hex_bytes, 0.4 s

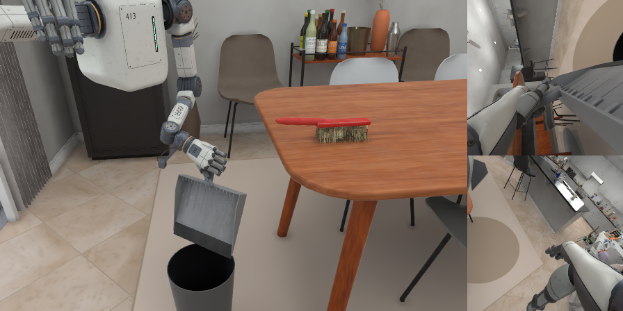R -289 87 626, -1 100 0, 57 1 -82, 96, tips 15 -12 123, 21 106 124, 4 106 125, -13 107 122, -28 104 102. L -41 555 1002, 77 61 21, -36 14 92, 0, tips 65 -96 79, 21 -44 80, 5 -44 75, -12 -42 68, -29 -45 65. Camera 1190, -1 44 90, 100 2 0

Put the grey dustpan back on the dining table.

801800800800800800000800800800800800800800800800800800800800800800800800800800800800FFF800800800800800800800800800800800800800800800
